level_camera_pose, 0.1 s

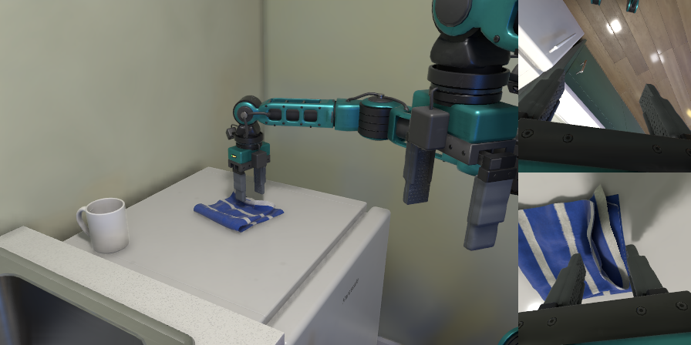R -29 469 1030, 0 100 0, 74 0 67, 52. L 194 222 428, 0 100 0, 28 0 -96, 94. Camera 511, -1 38 93, 100 1 0
R493617507500600500574500567052 L549555357500600500528500404094

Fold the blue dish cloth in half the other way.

R493622507500600500572500569049 L548556357500600500528500404094
